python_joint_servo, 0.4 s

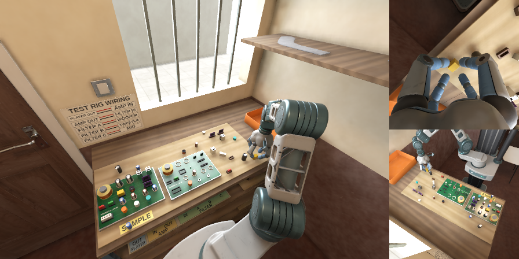R joints 85 -42 25 103 0 52 -48, 363 -432 56, 0 0 -100, 100 9 0, 38, tips 0 -28 158, 29 0 157, 0 29 157, -29 0 157. Torso joints 573. Base. Camera 15 124 714, 67 -35 -65, -46 -89 0
arm.servo_j([1.477, -0.729, 0.442, 1.795, -0.001, 0.903, -0.833])
arm.gripper.move(0.038)
arm.move_thumb(0.000, -0.028, 0.158)
arm.move_index(0.029, 0.000, 0.157)
arm.move_middle(0.000, 0.029, 0.157)
arm.move_ring(-0.029, 0.000, 0.157)
torso.move(0.573)
base.move(0.000, 0.000, 0.000)

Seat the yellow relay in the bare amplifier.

arm.servo_j([1.476, -0.728, 0.473, 1.811, -0.001, 0.855, -0.832])
arm.gripper.move(0.024)
arm.move_thumb(0.000, -0.019, 0.157)
arm.move_index(0.023, 0.000, 0.157)
arm.move_middle(0.000, 0.022, 0.157)
arm.move_ring(-0.023, 0.000, 0.157)
